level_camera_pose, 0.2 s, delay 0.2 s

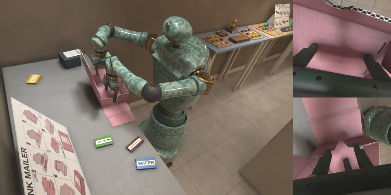R -188 691 962, 3 100 2, 89 -4 46, 51. L -121 760 839, -8 100 -5, 51 0 -86, 110. Base. Camera 1636, 9 67 74, 99 -13 0
R453673490503600502589496546051 L470690460492600495551500414110 B500500500

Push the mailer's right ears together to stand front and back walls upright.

R452676490499600500589501546033 L470691460493600496552500414110
